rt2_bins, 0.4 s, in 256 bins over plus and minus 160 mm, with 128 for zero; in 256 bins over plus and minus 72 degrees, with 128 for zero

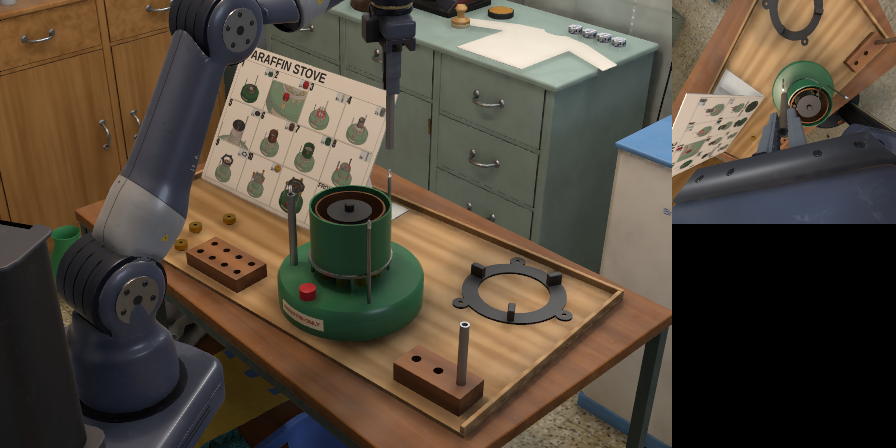R 545 -243 377, 0 0 -100, -86 -50 0, 13. Base. Camera -803 -616 946, 81 28 -51, 32 -95 -2

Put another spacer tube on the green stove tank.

0 129 129 124 128 128 128 255 128 128 128
